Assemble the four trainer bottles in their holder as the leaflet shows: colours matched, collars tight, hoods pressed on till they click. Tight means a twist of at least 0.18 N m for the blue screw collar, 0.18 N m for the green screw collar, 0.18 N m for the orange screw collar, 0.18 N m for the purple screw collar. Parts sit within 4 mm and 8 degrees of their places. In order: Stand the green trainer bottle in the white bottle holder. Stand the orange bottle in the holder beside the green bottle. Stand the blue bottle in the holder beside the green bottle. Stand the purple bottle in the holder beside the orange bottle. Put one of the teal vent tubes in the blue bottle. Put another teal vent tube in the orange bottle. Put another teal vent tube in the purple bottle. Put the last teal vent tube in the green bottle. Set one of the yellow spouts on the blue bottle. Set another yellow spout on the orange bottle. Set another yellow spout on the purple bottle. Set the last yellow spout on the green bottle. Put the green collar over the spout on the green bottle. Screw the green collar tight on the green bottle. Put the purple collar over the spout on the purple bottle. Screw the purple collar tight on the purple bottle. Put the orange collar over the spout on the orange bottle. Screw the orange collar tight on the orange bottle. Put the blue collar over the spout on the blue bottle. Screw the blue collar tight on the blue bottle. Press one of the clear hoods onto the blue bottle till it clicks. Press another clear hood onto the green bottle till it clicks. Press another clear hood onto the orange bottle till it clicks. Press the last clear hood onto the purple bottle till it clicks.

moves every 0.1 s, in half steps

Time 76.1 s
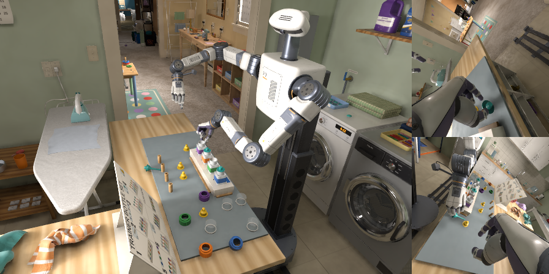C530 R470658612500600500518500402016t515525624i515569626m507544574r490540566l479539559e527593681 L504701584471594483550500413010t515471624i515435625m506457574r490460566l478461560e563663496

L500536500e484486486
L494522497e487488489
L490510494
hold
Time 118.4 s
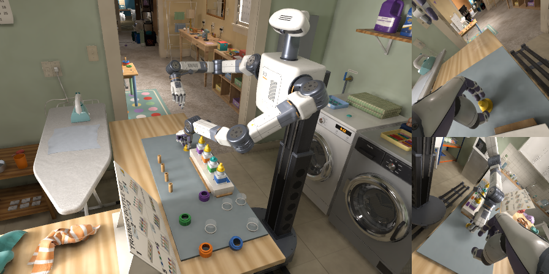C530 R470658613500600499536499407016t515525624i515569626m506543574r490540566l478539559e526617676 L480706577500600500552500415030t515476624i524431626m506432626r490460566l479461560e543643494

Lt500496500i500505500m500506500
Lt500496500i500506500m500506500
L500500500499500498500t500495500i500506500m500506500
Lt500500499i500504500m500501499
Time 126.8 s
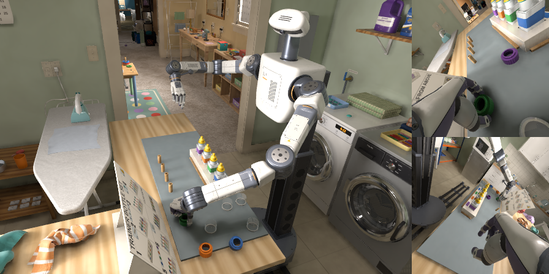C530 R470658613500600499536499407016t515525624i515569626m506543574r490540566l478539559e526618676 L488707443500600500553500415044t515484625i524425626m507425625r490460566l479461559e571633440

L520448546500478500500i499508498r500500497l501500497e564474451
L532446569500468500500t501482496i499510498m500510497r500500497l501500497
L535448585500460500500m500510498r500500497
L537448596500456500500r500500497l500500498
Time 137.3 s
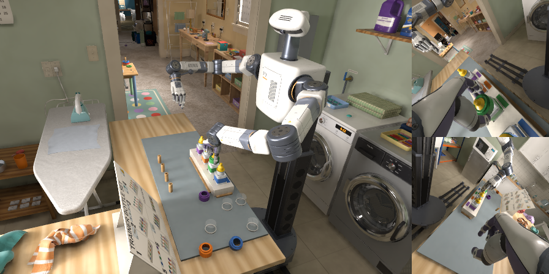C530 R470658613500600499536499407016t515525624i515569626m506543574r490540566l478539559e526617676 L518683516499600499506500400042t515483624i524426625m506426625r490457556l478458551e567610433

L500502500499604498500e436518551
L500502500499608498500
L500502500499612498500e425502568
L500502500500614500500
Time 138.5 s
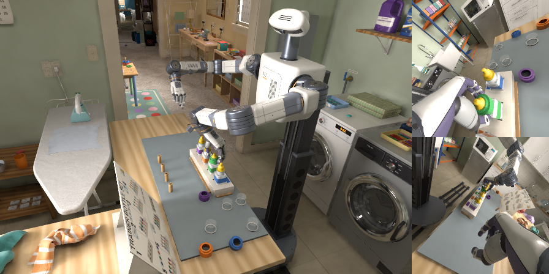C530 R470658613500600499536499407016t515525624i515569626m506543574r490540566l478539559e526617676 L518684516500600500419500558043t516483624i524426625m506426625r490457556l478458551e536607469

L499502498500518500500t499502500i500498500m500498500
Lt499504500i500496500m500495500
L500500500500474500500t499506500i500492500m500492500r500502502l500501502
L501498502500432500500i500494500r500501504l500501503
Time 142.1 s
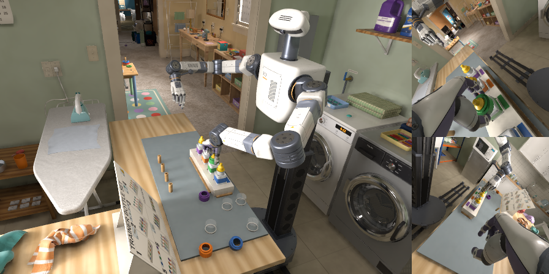C530 R470658613500600499536499407016t515525624i515569626m506543574r490540566l478539559e526618676 L517684516499600499518499402042t515483624i524426626m506425625r490460559l479460553e571615432

L502502499499604498500
L500502500499612498500e428510556
L500502500500614500500r499499499l500499499
L500502500500614500500e423496569
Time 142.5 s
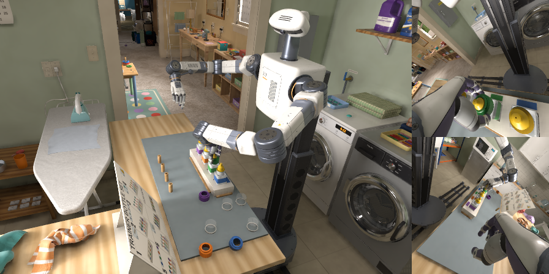C530 R470658613500600499536499407016t515525624i515569626m506543574r490540566l478539559e526618676 L518684516499600500447500415042t515483624i524426626m506426625r490459557l479459552e558617442

L502502499500614500500
L502502499497614499500i499509498r500499499e431480575
L500502500497612499500e437472574
L500502500498612501500
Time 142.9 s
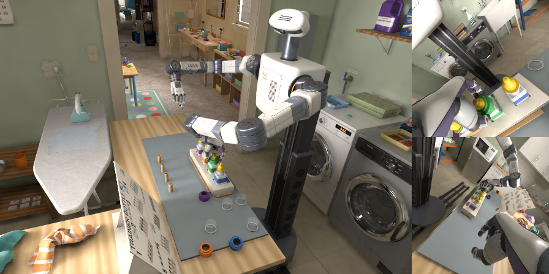C530 R470658613500600499536499407016t515525624i515569626m506543574r490540566l478539559e526618676 L518684516500600501402500478042t515483624i524426625m506426625r490458556l478458551e544614457

L500502500498612501500e456480563
L500502500498614501500
L500502500498608501500t500487498i499507499m500506499e470474547
L500500500500574500500t500495500i500502500m500502500
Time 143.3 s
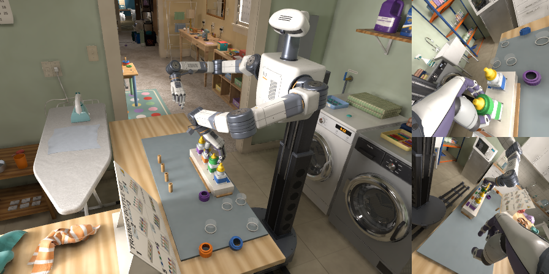C530 R470658613500600499536499407016t515525624i515569626m506543574r490540566l478539559e526618676 L518684516500600501415500552042t515483624i524426625m506426625r490458556l478458551e537609468

L500500500500536500500t500501500i500499500m500499500
Lt500503500i500497500m500497500
L499502498498496501500t500504500i500495500m500495500
L500500500498458501500t499506500i500492500m500493500r500500503l501502502
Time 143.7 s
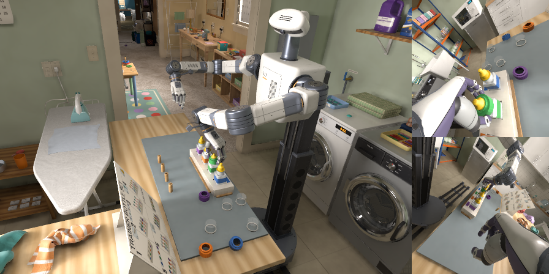C530 R470658612500600499536499407016t515525624i515569626m506543574r490540566l478539559e526618676 L518684516500600500423500564049t515487625i524423625m506423625r490458556l478458551e536608469

L501500502500416500500t500504500i500494500r500501504l501503503
L502500499502392499500t500501500i500497500r500500505l500502505e528520454
L501500497502388499500r500500504
L499500498500390500500r500500503l500500503
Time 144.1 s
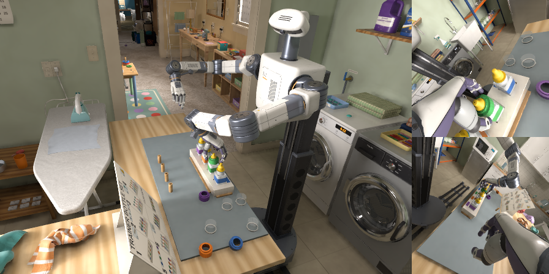C530 R470658613500600499536499407016t515525624i515569626m506543574r490540566l478539559e526618676 L518684516500600500400500505057t515490625i524417625m506417625r490458562l478461556e541612462

L500500500500388500500e551518433
L500500500500388500500r500500502l501500502
L500498500501386502500e567508425
L500500500501388502500l500500502
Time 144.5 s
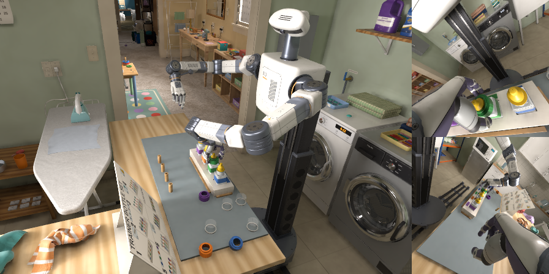C530 R470658613500600499536499407016t515525624i515569626m506543574r490540566l478539559e526617676 L518684516500600499426499433057t515489625i524417625m506417625r490458564l479461558e552615448

L500500500503386501500r500501501e574498430
L500500500503388501500l500500501
L500498500501390502500r500501501
L501498502501400502500r500501501
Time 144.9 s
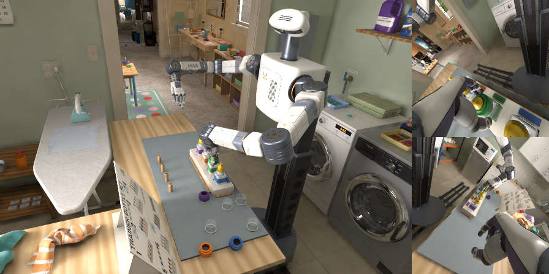C530 R470658612500600499536499407016t515525624i515569626m506543574r490540566l478539559e526618676 L517684516500600499494499400057t515489625i524417625m506417625r490459565l478461560e566614435

L501498502501410502500e541478470
L501498502501420502500e538500478
L502498504501422502500e549546486
L502500504501420502500e558590499
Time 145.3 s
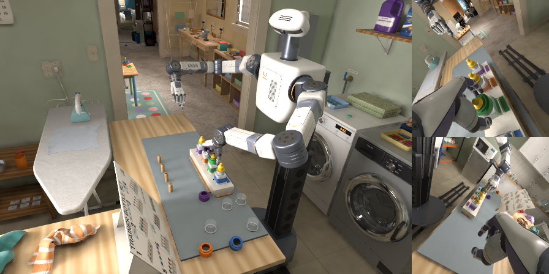C530 R470658613500600499536499407016t515525624i515569626m506543574r490540566l478539559e526618676 L518684516500600499550499413057t515489625i524417625m506417625r490460566l478461560e575615430

L499500498501430502500t500495500i500505500m500505500e549588508
L498500496501454502500
L497500499500476500500i500505500m500505500
Lt500496500i500505500m500505500
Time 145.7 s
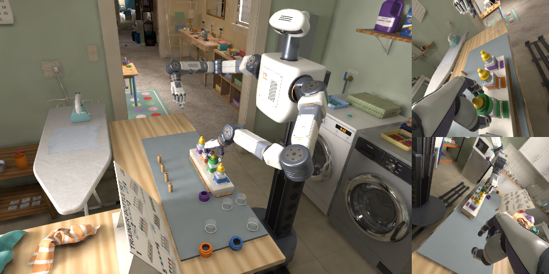C530 R470658612500600499536499407016t515525624i515569626m506543574r490540566l478539559e526618676 L517684516500600500577500436048t515485625i524422626m506422625r490460566l478461560e581627431

Lt500496500i500505500m500505500
Lt500501500i500505500m500505500
Lt500497499i500502499m500502499
Lt500489498i499504499m500504498r500500498l501499498
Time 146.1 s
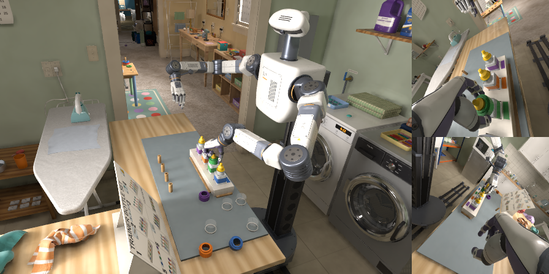C530 R470658613500600499536499407016t515525624i515569626m506543574r490540566l478539559e526618676 L517684516500600500578500437045t515485625i524426625m506426626r490460566l478461560e581627432

Lt501482497i499506499m500506498r500500497
L500500500500516500500t501482497i499508499m500508498r500500497l501500497
L503500501500546500500t501482497i499509499m500509498r500500497l500500497e480458492
L502502499500570500500r500500497e460424492
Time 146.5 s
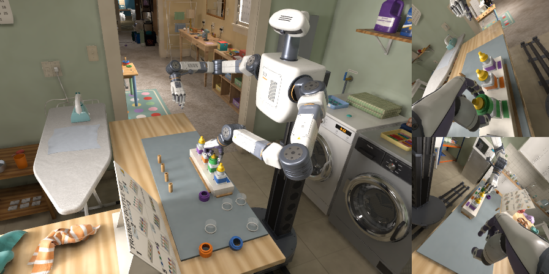C530 R470658613500600499536499407016t515525624i515569626m506543574r490540566l478539559e526618676 L518684516500600500568500427042t515482624i524426625m506425625r490460563l479461556e580624431

L499502498500578500500r500500497l500500498e448420500
L499502498500580500500r500500497l501499498
L499502498500580500500
L502500499500588500500r500499497l500499498
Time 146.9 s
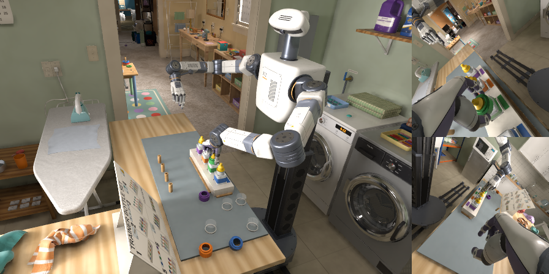C530 R470658613500600499536499407016t515525624i515569626m506543574r490540566l478539559e526617676 L517684516499600499520499402042t516482624i524426626m506425625r490460559l479460554e571614432

L500500500500600500500
L500502500501610497500e431514554
L500502500499612498500t500483497r500499499l500499498
L500502500500614500500e422498570
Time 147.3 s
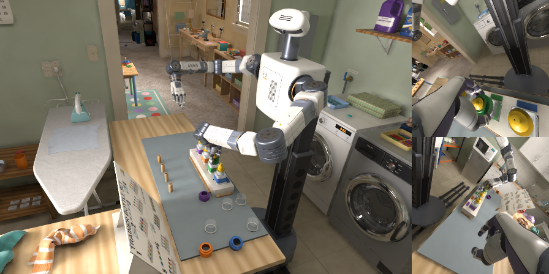C530 R470658612500600499536499407016t515525624i515569626m506543574r490540566l478539559e526617676 L518684516500600500450500413042t515482624i524426626m506425625r490459557l478459552e559617442

L501502502500614500500
L500502500500612500500r499499499e431488575
L500502500498614501500
L500502500498614501500
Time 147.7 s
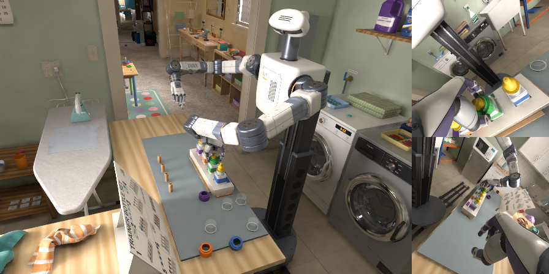C530 R470658612500600499536499407016t515525624i515569626m506543574r490540566l478539559e526618676 L518684516500600501403500474042t515483624i524426626m506425625r490458556l478458551e545615456

L500502500498614501500e455480564
L502502499498614501500
L502502499498614501500
L502502499497584499500t496482497r500499500e479476533
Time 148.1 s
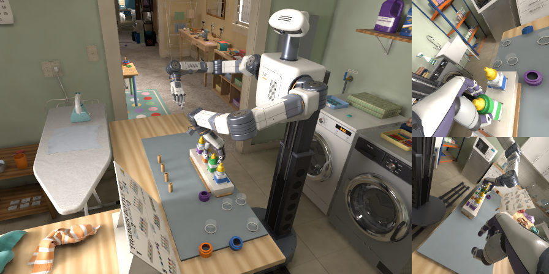C530 R470658613500600499536499407016t515525624i515569626m506543574r490540566l478539559e526618676 L518684516500600501413499550042t522483624i523426626m505427625r490458556l478458551e538611467

L500502500498542501500t491482496m501506498
Lt487482496m501507498
hold
Lt488484497i500506499m501509498
L504502503500502500500t493489498i500504499m501506498
